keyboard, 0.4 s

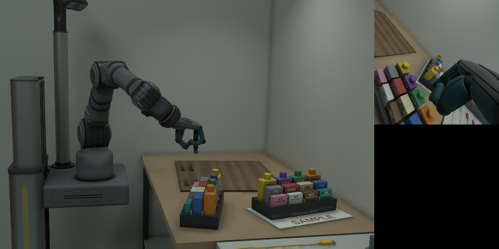R 23 273 1236, 18 97 16, 92 -22 33, 0, tips 17 37 77, 14 47 107, 5 36 69. Base. Camera 470, 0 16 99, 100 -2 0

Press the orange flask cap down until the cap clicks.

> z81 thumb -3 -37 12 index 4 27 -4 middle -1 44 23
